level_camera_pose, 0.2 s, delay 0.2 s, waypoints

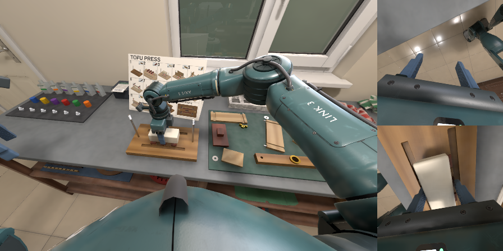R -105 429 353, 0 100 0, 11 0 99, 63. L -452 260 184, 0 100 -1, 73 -1 -68, 76. Base. Camera 481, 0 72 69, 100 0 0
R474607338500600500511500599063 L387565296500600499573499432076 B500500500

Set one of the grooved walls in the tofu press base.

R474606338500600500511500599070 L387565296500600499573499432075
